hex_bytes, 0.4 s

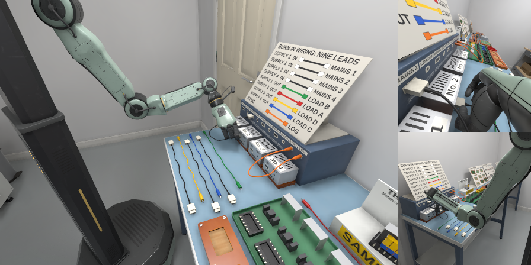R 151 500 761, 34 94 4, 14 0 -99, 14, tips 23 33 130, 23 79 131, 8 53 89, -13 49 79. Base. Camera 547, -2 53 85, 100 4 0

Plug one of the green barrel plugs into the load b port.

7047F45B18A2804630E038017FC7EE8057F38018008008008017FE80E800800800
